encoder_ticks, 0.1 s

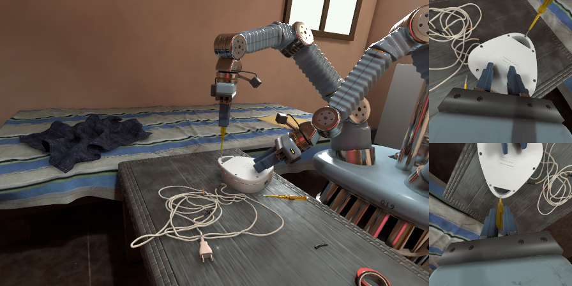R joints 12 33 23 78 -33 77 55, 583 -254 567, 0 0 -100, 62 78 0, 16. L joints -70 53 -42 118 149 23 41, 519 -134 463, 60 -44 -66, -59 -81 0, 33. Torso joints 154. Camera 964 404 763, -44 -83 -33, -89 45 6
2188,2424,2308,2931,1672,2919,2675,16,1256,2655,1568,3395,3740,2307,2519,33,154

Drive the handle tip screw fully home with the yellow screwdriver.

2240,2438,2392,2935,1625,2935,2350,0,1259,2660,1571,3394,3739,2306,2520,33,155
